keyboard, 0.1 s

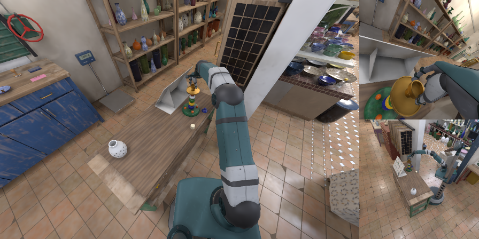R 105 554 767, 0 100 0, -9 0 100, 13, tips -3 27 125, 33 65 125, 6 44 70. Base. Head 7 52. Camera 847, 0 79 62, 100 0 0

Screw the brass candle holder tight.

> x12 thumb 2 -1 -1 index -2 1 -1
